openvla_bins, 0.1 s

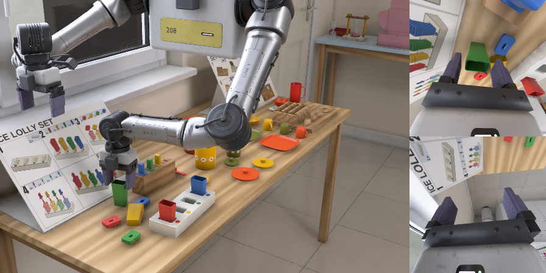R -410 -74 1250, -1 93 38, 88 19 -44, 94. L -247 131 1436, -1 93 37, 94 14 -32, 61. Base. Camera 747, 1 -92 -38

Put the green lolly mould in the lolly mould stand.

128 128 128 128 128 128 255 128 130 129 128 128 128 150 128 128 128
